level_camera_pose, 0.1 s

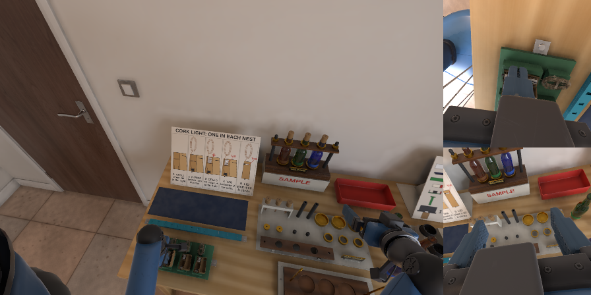R 399 563 276, 15 57 81, 98 0 -18, 94. L -219 900 258, 0 100 0, 18 0 98, 2. Base. Camera 946, 0 73 68, 100 0 0
R600641319515557581598500482094 L445725314500600500518500598002 B500500500

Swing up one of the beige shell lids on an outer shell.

L447721315497600500518500598006
